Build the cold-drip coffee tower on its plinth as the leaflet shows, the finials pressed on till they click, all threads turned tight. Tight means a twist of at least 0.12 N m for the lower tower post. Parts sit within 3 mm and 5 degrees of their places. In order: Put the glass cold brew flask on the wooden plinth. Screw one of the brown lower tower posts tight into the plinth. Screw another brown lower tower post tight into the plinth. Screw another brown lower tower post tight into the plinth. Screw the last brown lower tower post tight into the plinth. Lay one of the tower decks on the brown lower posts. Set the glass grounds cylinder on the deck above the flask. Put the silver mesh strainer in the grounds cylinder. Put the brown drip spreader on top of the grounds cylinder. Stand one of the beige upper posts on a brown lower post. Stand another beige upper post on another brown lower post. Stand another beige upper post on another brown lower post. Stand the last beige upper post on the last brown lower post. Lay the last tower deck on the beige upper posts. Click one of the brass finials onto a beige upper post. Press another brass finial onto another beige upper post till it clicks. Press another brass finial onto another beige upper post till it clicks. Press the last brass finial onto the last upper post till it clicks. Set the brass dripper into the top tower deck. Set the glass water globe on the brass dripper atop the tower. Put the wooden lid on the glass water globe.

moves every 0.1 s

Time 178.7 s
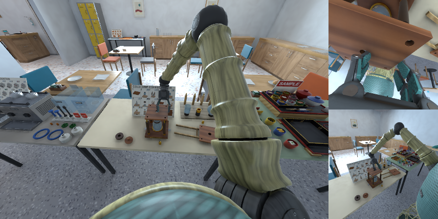C541 R500630403495572430600500493069e541504368 E473541

R494499491
R498499497
hold
hold
R499500500
R499501500
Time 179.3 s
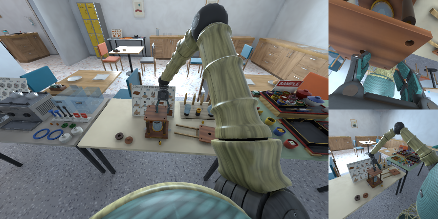C541 R499630402495571430600500493069e540503367 E473541

R500503500499501500500
R500504500
R500505500500500500500
R500504499
R500504499
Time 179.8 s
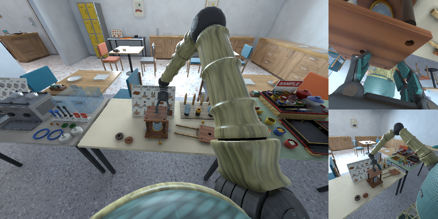C541 R499633402495571430600500493069e540505368 E473541

R500504499
R500505500
R499505500
R499504499
R500504499
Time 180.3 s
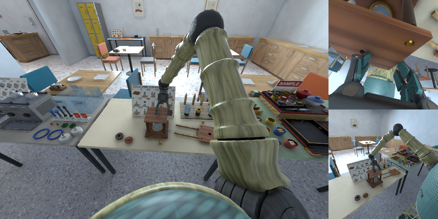C541 R499636402495571430600500493069e539507369 E473541

R500504499
R500505499
R500505499
R500505499
R500504499
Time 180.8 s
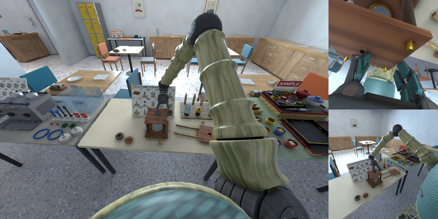C541 R499638402495571430600500493069e539508370 E473541

R500504500
R500503499
R500499500
hold
hold
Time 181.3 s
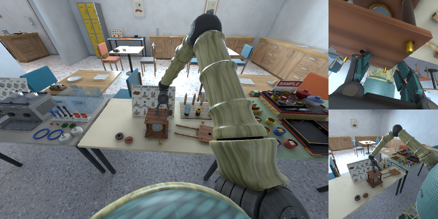C541 R499639402495571430600500493069e539509371 E473541

hold
hold
hold
R499500499500500500511
hold
hold
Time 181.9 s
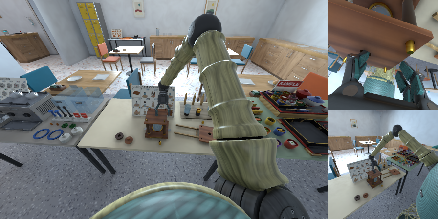C541 R499639402495571430600500493079e539509371 E473541

hold
hold
hold
R500490500
R501481501
R508476506501500500500
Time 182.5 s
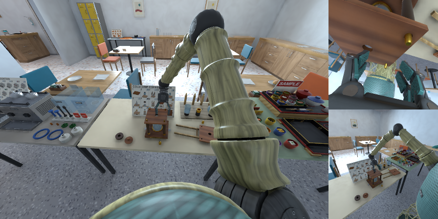C541 R500634402495571430600500493080e539506369 E473541

R518476513502500500500
R531479525508500499500
R542485534514500499510
R546490538517500499500
R549495540518500499500
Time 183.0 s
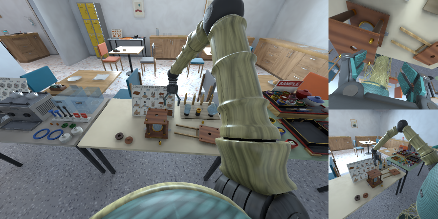C541 R519626418495584446600501492090e549498364 E473541

R549501541518499498500
R549505541518499498500
R549509541519500498500e523498497
R548513540519500498500e524501499
R546520537519500498500
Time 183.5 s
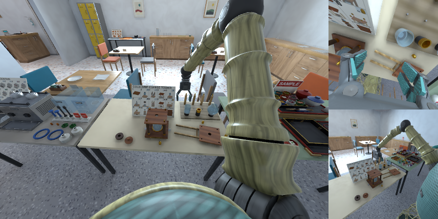C541 R546630440498597476600501492090e561497363 E473541

R542528534519500498500
R532535527517499498500
R522537518514499499500
R511531509509500499500
R504522503505500499500
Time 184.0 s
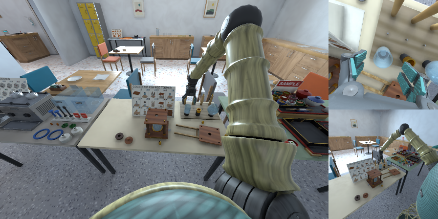C541 R559648450500600499600500493090e567504366 E473541

R499511501
hold
hold
hold
R499508499
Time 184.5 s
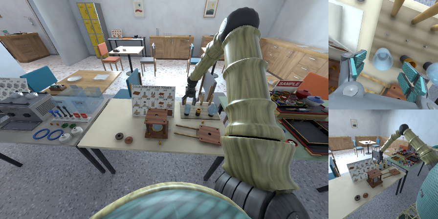C541 R559650450500600500600500493090e566505368 E473541

R499516498
R499521498
R499520499
R500517499
R500511500
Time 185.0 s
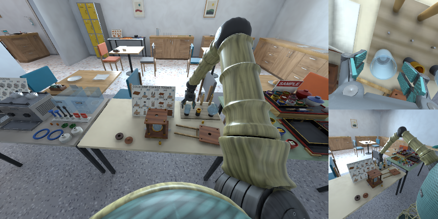C541 R559660450500600500600500493090e566511371 E473541

R500506499
hold
hold
hold
hold
R500499500501500500464
